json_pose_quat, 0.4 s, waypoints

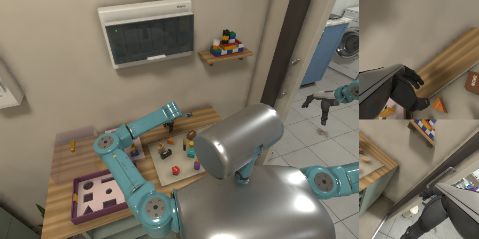R 398 -463 256, 0 0 -100, 100 0 0, 96, tips 15 -12 123, 21 106 124, 4 106 125. L 609 145 105, 3 -1 -100, -97 -25 -2, 35, tips 15 -22 124, 24 -72 126, 6 -72 126. Base. Camera -146 208 826, 74 -12 -66, -19 -98 -3
{"right": {"position": [0.398, -0.463, 0.256], "rotation": [0.001, 0.707, 0.707, 0.000], "gripper": 0.096, "thumb": [0.015, -0.012, 0.123], "index": [0.021, 0.106, 0.124], "middle": [0.004, 0.106, 0.125]}, "left": {"position": [0.609, 0.145, 0.105], "rotation": [0.006, -0.790, 0.613, -0.012], "gripper": 0.035, "thumb": [0.015, -0.022, 0.124], "index": [0.024, -0.072, 0.126], "middle": [0.006, -0.072, 0.126]}, "base": [0.000, 0.000, 0.000]}

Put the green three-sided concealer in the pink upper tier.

{"right": {"position": [0.398, -0.463, 0.255]}, "left": {"position": [0.527, 0.003, 0.103], "rotation": [-0.001, -0.734, 0.679, -0.001]}}
